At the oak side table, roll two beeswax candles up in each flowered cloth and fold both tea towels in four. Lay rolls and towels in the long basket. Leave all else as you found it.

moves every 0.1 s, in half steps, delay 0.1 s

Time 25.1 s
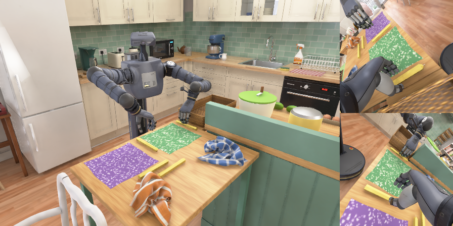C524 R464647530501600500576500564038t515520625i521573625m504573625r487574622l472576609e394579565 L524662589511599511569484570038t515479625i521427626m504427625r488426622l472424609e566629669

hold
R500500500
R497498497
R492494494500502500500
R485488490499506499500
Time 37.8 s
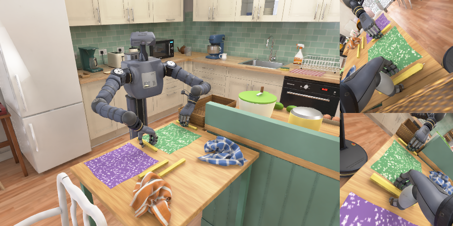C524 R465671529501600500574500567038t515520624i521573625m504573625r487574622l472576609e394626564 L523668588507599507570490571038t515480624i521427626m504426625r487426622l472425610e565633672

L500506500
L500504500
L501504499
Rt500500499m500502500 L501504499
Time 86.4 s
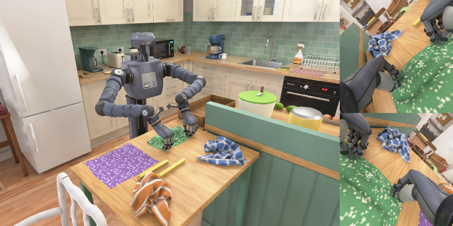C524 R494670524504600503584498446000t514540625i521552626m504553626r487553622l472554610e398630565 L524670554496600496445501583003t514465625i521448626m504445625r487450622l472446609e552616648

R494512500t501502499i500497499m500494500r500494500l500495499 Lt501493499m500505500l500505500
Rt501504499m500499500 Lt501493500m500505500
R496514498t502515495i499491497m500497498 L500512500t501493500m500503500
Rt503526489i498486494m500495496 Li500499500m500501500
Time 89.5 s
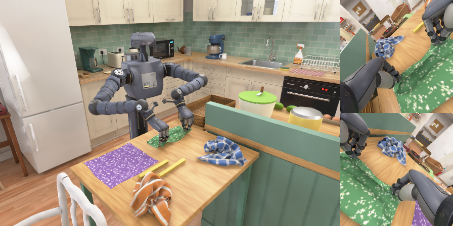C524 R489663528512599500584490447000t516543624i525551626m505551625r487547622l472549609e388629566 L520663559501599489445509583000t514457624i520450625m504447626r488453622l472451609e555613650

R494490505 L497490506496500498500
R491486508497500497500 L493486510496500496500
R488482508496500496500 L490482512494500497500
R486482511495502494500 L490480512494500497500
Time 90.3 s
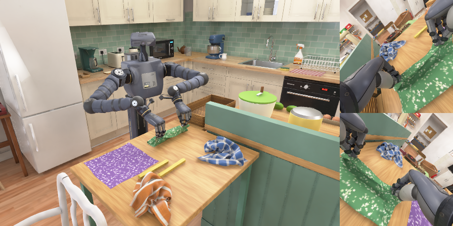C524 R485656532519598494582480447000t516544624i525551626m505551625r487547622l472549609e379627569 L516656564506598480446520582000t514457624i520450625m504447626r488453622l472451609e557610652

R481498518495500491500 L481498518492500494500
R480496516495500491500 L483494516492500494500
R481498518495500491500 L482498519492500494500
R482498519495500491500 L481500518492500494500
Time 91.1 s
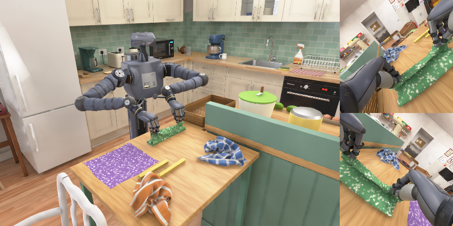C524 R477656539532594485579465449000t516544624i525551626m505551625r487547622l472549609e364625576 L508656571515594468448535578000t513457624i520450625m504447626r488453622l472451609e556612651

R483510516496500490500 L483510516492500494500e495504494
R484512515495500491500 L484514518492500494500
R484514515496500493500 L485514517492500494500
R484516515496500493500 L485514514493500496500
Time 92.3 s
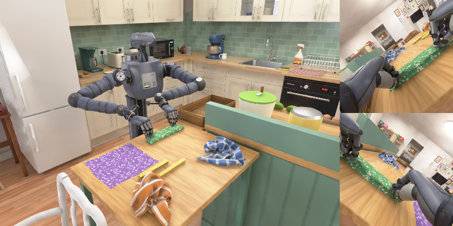C524 R468665548544587478573451453000t516544624i525551626m505551625r487547622l472549609e351624585 L499665580523587456452549573000t513457624i520450625m504447626r488453622l472451609e551620648

R496510504 L497510506e494502497
L497506503e497498497
hold
hold
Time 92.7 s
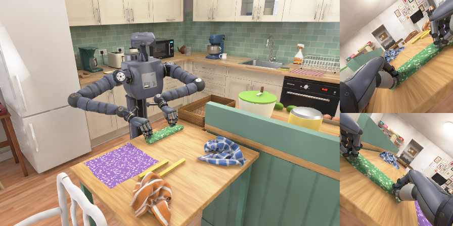C524 R468667549544587477573450453000t516544624i525551626m505551625r487547622l472549609e350624586 L499667580523586455453550572000t513457624i520450625m504447626r488453622l472451609e550621648

hold
R499502501 L499500501
R497502503501500501500 L497502503501500501500
R494504505503498503500 L494504505504500504500
R493506507504498504500 L493504507507498504500
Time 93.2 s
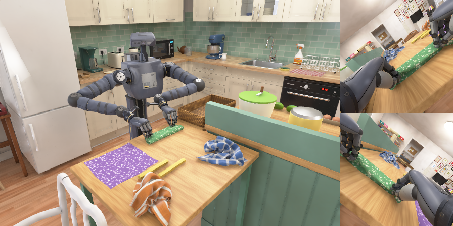C524 R467667549543587478574452453000t516544624i525551626m505551625r487547622l472549609e350623586 L498667581522587457452548573000t513457624i520450625m504447626r488453622l472451609e550621648

R493506507504500507500 L493504507507500504500
R494504505505500509500 L493504504507500504500
R494504505505500509500 L494504505508500506500
R494504505505500509500 L494502505508500506500
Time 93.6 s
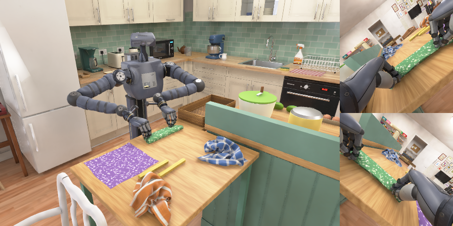C524 R465668551538591482577458451000t516544624i525551626m505551625r487547622l472549609e350621585 L497668583519591462450542576000t513457624i520450625m504447626r488453622l472451609e550622648

R497502506504500507500 L496502504507500504500
R497502503503500506500 L497502503506500503500
R499500501
hold
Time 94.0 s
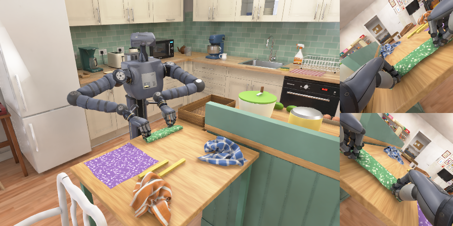C524 R464669552535592484578462450000t516544624i525551626m505551625r487547622l472549609e350621585 L496669583516593466449538577000t513457624i520450625m504447626r488453622l472451609e550622648

hold
Rt502525489i494486494m499494497r500502500l500502501 Lt504476489i500514494m500508495r499498500l500498500
Rt501508496i496496498m499503499r500508500l499509501 Lt503492496i501501499m500499498r499490501l499493501
Rt500488500i498510500m500512500r500518500l499518501 Lt502512500i501488501m500488500r500485500l499483501
Rt501480500i499516500m500515500r500519500l500517500 Lt502519501i502484501m501488500r500484500l500481500
Rt502479500i498519500m500514500 Lt502518501i501486501m500487500r501491499l501487499
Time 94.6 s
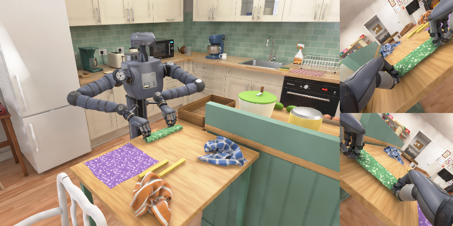C524 R464669552535592484578462450000t513543624i522554626m504556625r487555622l471558610e350621585 L496669583516593466449538577000t513458623i520447626m504444625r487444622l471443610e550622648

Rt500488500i499510499m500508500r500506500l501506499 Lt500510500i501491499r500492500l501493499
Rt500496500i500502499m500503500 Lr500495500
Rt500498501l501502500 Lt500503500
Lt500503501i500499500
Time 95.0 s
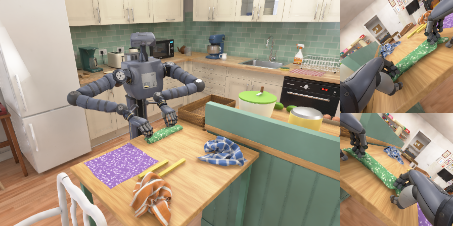C524 R464669552535592484578462450028t515526624i521569625m504569625r487568622l472570609e350621585 L496669583516592466449538577026t515473624i521433625m504432625r488432622l472429609e550622648

hold
Lt500503501
hold
Lt500504501
Rt500498501
R500500500 L499500501
R499498501 L497498503
R497494506t500497500 L496494504t500504500
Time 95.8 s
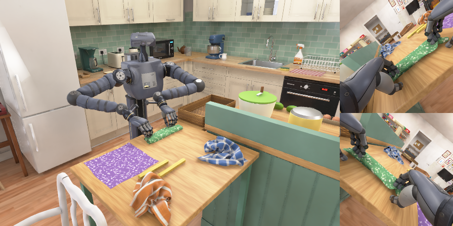C524 R464669552535592484578462450028t515526625i521569625m504569625r487569622l473571609e350621585 L496668584516593466449538577028t515474625i521432625m504431625r487431622l472429609e550622648

R494490508 L493490507
R493486507t500500499 L493486507t499500500
R494486505501500501500t500501500 L496486507t500498500e499488496
R494484505 L496486507
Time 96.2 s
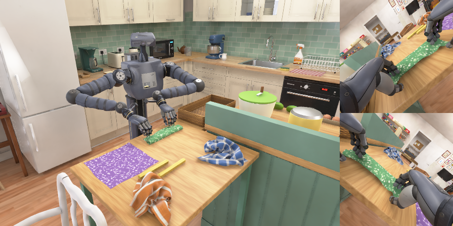C524 R463666553534593484578463450030t515524624i521569625m504569625r487569622l473571609e349618586 L494666585516593466449538577030t515477625i521432625m504431625r487431622l472429609e550621647

R493484504t500501500 L494484505t500498500
R493484504 L494484505
R494486505 L497486506
R496486504 L497486506
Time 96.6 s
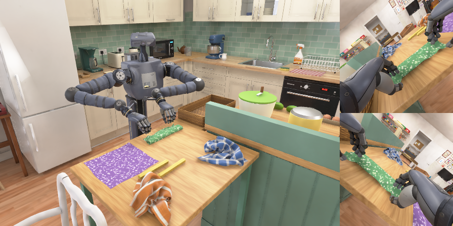C524 R461663554534593485578463450029t515525624i521569625m504569625r487569622l473571609e348615586 L493663586516592466449538577029t515475625i521432625m504431625r487431622l472429609e549620646

R496484504 L497484506
R494484503 L497486506
R494486503 L497488506
R497490503 L498488504
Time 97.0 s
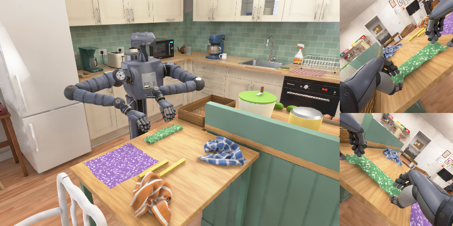C524 R460660555534593485578463450029t515525624i521569625m504569625r487569622l473571609e346612587 L493660588516592466449538577028t515475625i521432625m504431625r487431622l472429609e549619646

R499492501 L500490503
R499494501
L500498500
hold
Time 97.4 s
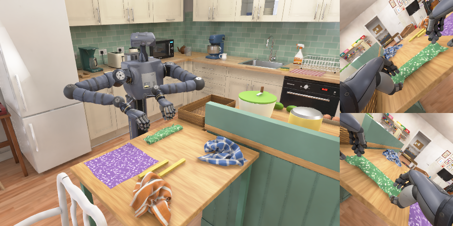C524 R460658555534593485578463450029t515525624i521569625m504569625r487569622l473571609e346611588 L492658588516593466449538577028t515475625i521432625m504431625r487431622l472429609e549618646

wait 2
R504500496500500497500 L503500497499500501500
R509500495 L504500493
R513498493 L507498487499502501500
R519498491500500497500 L510498482497502500500e506490503
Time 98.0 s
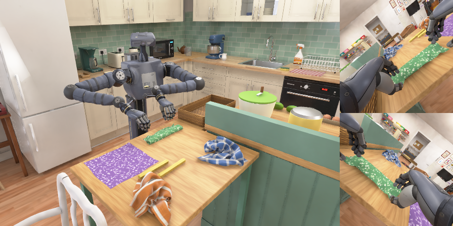C524 R461658555535592485578462450029t515525624i521569625m504569625r487569622l473571609e346612587 L493658587516592465449538577028t515475625i521432625m504431625r487431622l472429609e550618646

R521498491 L512498481497500500500e504490502
R520500492500500497500 L509500480496500501500e506496503
R519500493502498496500 L510500482496502501500
R520498492500498494500 L510500482497502500500
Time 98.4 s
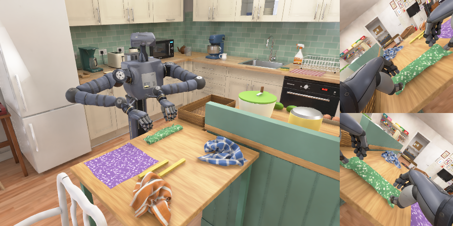C524 R465658552537592485577461450029t515525624i521569625m504569625r487569622l473571609e350618584 L495658582515592463449540576028t515475625i521431625m504431625r487431622l472429609e551616647

R519498491 L510498482497502500500
R520500492500500497500e514512489 L508498482496500501500
R520500492502498496500 L509500480496500501500
R520500492502498496500 L509502480496502501500
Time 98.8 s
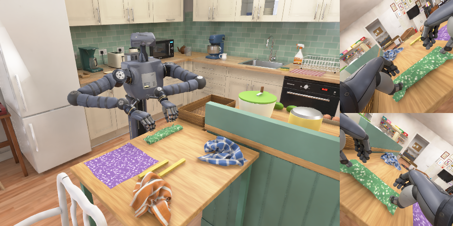C524 R470658550540590486576458451029t515525624i521569625m504569625r487569622l473571609e353621582 L497658578514591460450541576028t515475625i521432625m504431625r487431622l472429609e552616648

R520502492502500496500 L509502480496502501500
R520504492502500496500 L508504482496502501500
R519506493502498496500 L506508483496502501500
R517510495 L508510485
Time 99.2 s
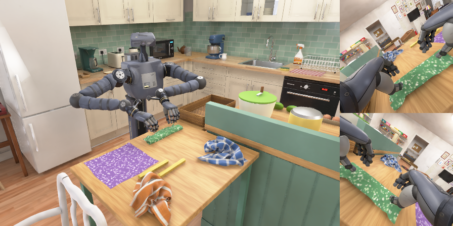C524 R474658549543589487576457451029t515525624i521569625m504569625r487569622l473571609e356624581 L499658574513590458450543575028t515475625i521432625m504431625r487431622l472429609e552617649

R511514498 L503514489499500501500
R506518500501500499500 L499518496e500504500
R498518504 L494518503
R491516508 L491514508
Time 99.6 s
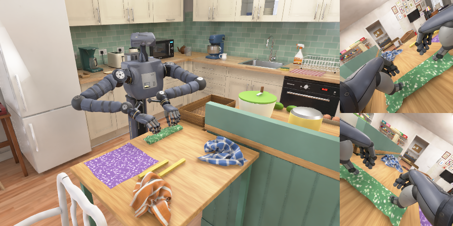C524 R477661548544589488575456451029t515525624i521569625m504569625r487569622l473571609e358627580 L499661571512589457450543575028t515475625i521431625m504431625r487431622l472429609e552619649

R488510511 L490512512
R485508514 L487508515
R484508515499500499500 L484508515497502500500
R484508515497500497500 L484508515496500498500
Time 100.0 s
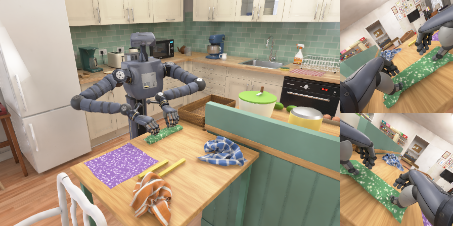C524 R474664551545589488575456451029t515525624i521569625m504569625r487569622l473571609e355626582 L497664574512589456450544575028t515475625i521431625m504431625r487431622l472429609e551621648

R485508514496500496500 L485508514494500497500
R485510514497500494500 L485508514496500496500
R484510515497500494500 L484510515496500496500e489504491
R484508515496500496500 L484508515494500497500
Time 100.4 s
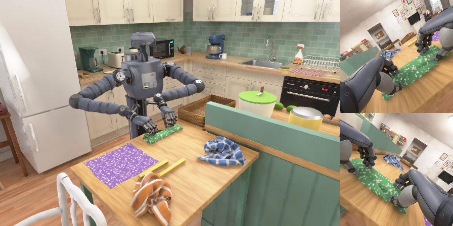C524 R471666554548587486573452452028t515525624i521569625m504569625r487569622l473571609e351625586 L493666577514587453452548573028t515475625i521431625m504431625r487431622l472429609e549623647

R485506517 L485506517
R485504517 L485504517
R484502515 L485502514
R484502515 L484502515
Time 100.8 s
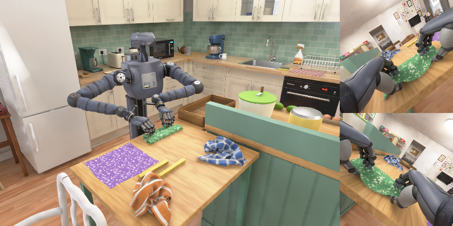C524 R468667557549586485573450453028t515525624i521569625m504569625r487569622l473571609e348624588 L490667580515586451452550572028t515475625i521431625m504431625r487431622l472429609e547625646

R485498514 L484498515
R485494514 L485494514
R490490512 L490490510
R493488507 L493488507e496488493
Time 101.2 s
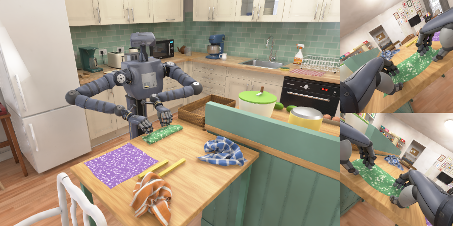C524 R464667560549586485573450453029t515525624i521569625m504569625r487569622l473571609e346620590 L487667583515586451452550572028t515475625i521431625m504431625r487431622l472429609e545626645

R496488504 L494488505e496486493
R496492504 L497490503e497496497
hold
R500498500 L501498501
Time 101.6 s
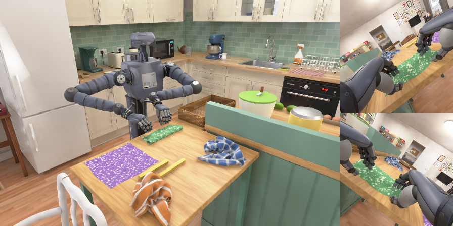C524 R463665561549586485573450453029t515525624i521569625m504569625r487569622l473571609e344616590 L486664585515586451452550572028t515475625i521431625m504431625r487431622l472429609e545625644

hold
hold
R495492491503500503500 Lt500504500i500496500m500496500r500496500l500496500
R489482483503500509500 Lt500512500i500488500m500488500r500488500l500489500
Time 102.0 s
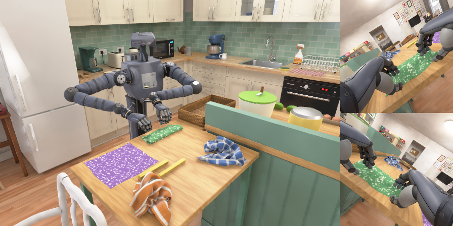C524 R463664561549586485573451453029t515525624i521569625m504569625r487569622l473571609e344615590 L486664585515586451452549572029t515475625i521431625m504431625r487431622l472429609e545625644

R482476473502500514500 L503494494503498500500t500520500i500480500m500482500r500480500l501484500
R478470463505502517500 L505488487508496500500t500522500i500479500m500480500r500482500l501483498
R476468460507502519500 L506480480514492503500m500486500r500486499
R476470460507502519500 L506476475517490506500m500492500
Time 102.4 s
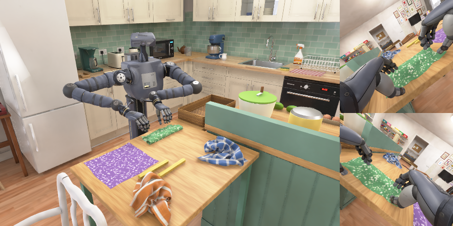C524 R459659555541590487577459451029t515525624i521569625m504569625r487569622l473571609e344609589 L486663583516587454451547573066t515493625i521412626m504413625r487412622l473412609e544624644

R476472457505504517500 L506478472520490506500
R477474455504504516500 L507482469520492506500r500499500
R477476455502504514500 L507488466518492508500
R477476455502504514500 L507496463518492508500e485488487
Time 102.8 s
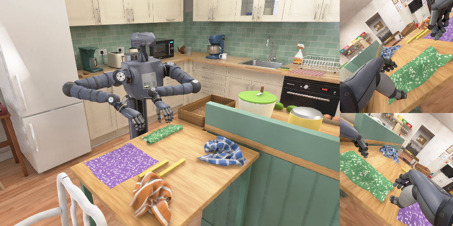C524 R452653545527596490580472447029t515525624i521569625m504569625r487569622l473571609e345608589 L488658577514594470443532575081t515501625i521406625m504406625r487405621l473407607e541621641

R479478454502504514500 L505500462518492508500e481488485
R480480453502506511500 L504498463515492508500e476490484
R482484454502506511500 L501500463515492508500e479482484
R484486460501504510500 L503500462514492509500e478474482
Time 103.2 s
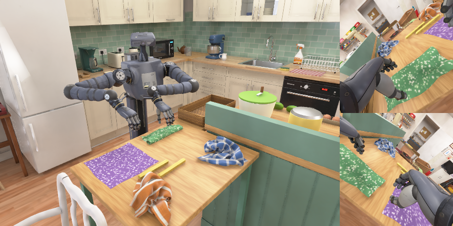C524 R447649536518598492581480444029t515525624i521569625m504569625r487569622l473571609e347611587 L489658570510598483437520575081t515501625i521406625m504406625r487405621l473407607e538619638

R488490470500504506500 L503500462514494509500e476478484
R491494479498504504500 L502502465513494507500e476488487
R495496489500502503500 L504510472510494507500
L505518476510496507500
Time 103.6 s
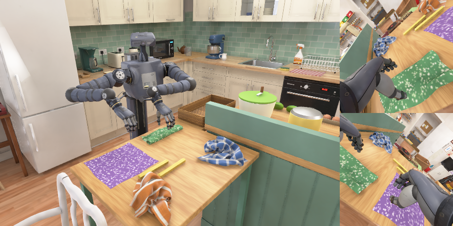C524 R444647528512599492580485442029t515525624i521569625m504569625r487569622l473571609e349615584 L489659562505600495432507573081t515501625i521406625m504406625r487405621l473407607e532615635

L506528486505498506500
L504532493503500503500
L503532497
L501528499
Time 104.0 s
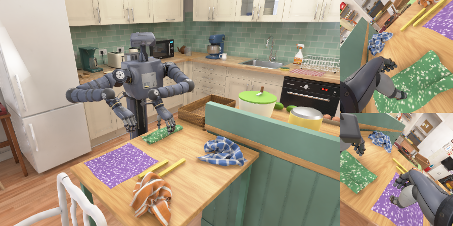C524 R444646528512599492580486441029t515525624i521569625m504569625r487569622l473571609e350615584 L489665559501600500431500572081t515501625i521406625m504406625r487405621l473407607e529618634

L500522500
L500514500
L500508500
hold
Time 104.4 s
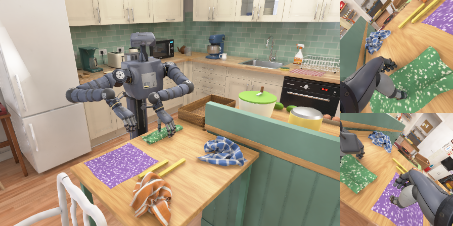C524 R444646528512599492580486441029t515525624i521569625m504569625r487569622l473571609e350615584 L489670558501600500431501572081t515501625i521406625m504406625r487405621l473407607e529621634

hold
hold
Lt500493500i500508500m500508500r500509500l499514502
Lt500490500i500512500m500512500r500513500l499517502
Lt500490500i500512500m500512500r500512500l500515501
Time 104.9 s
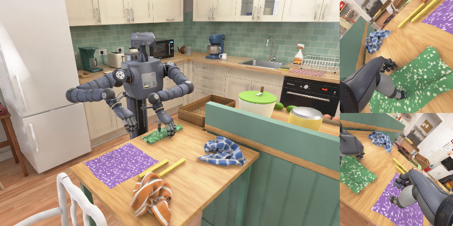C524 R444646528512599492580486441029t515525624i521569625m504569625r487569622l473571609e350615584 L489670558501600500431501572077t515500625i521408625m504407625r487407621l473411608e529621634

Lt500491500i500512500m500512500r500512500l500505500
Lt500491500i500512500m500512500r500512500l500505500
Lt500491500i500510500m500511500r500510500
Lt500490500m500506500r500505500
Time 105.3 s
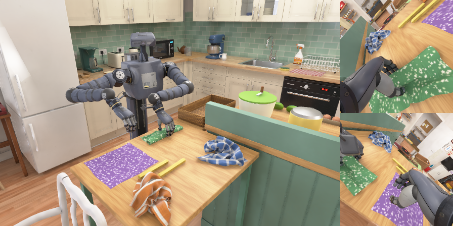C524 R444646528512599492580486441029t515525624i521569625m504569625r487569622l473571609e350615584 L489670558501600500431501572047t515487625i521426626m504425626r487426622l472426609e529621634

Lt500499499i500502499m500501499r500505500l500503500
Lt500492499i500506499m500504499r500506500l500504500
Lt501485497i500509498m500506498
Lt501482498i500509499
